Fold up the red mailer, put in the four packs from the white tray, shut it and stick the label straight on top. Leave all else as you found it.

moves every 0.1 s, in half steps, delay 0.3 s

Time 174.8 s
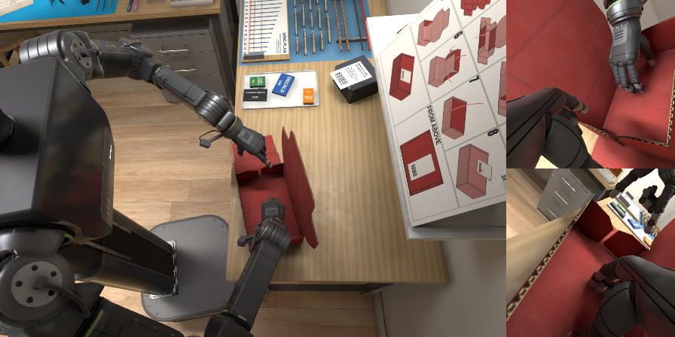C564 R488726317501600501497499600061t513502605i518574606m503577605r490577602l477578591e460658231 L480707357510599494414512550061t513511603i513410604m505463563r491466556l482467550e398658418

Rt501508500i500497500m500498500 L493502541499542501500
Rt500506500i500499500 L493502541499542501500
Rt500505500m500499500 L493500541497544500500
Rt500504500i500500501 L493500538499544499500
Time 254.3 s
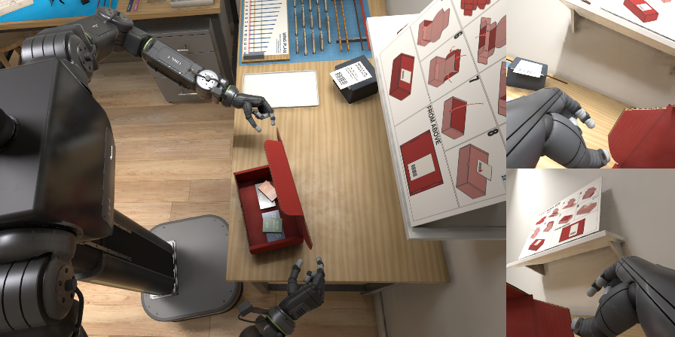C564 R512681279521534592587451498019t513518604i512562605m505536562r491534555l482533550e419662207 L491691376541542419411501455019t513482605i513439606m505463562r492466555l482468550e388646427

R514520504506506543500
R515520502506506543500
R511518501505504536500
hold
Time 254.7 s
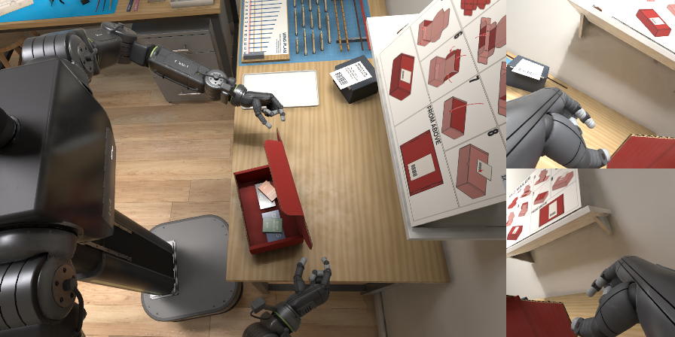C564 R515685280513535593597477495019t513518604i512562605m505536562r491534555l482533550e427656202 L496689377546535418413500451019t513482605i513439606m505463562r492466555l482468550e389651424

hold
hold
hold
hold
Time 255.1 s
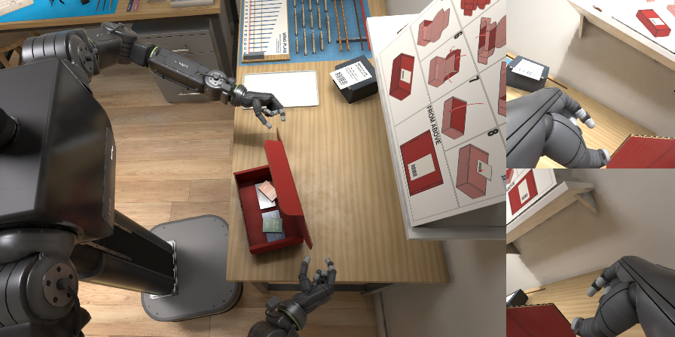C564 R517689280508534594600499491019t513518604i512562605m505536562r491534555l482533550e434649199 L496689377546535418413500451019t513482605i513439606m505463562r492466555l482468550e389652424

hold
L500500503
hold
hold
hold
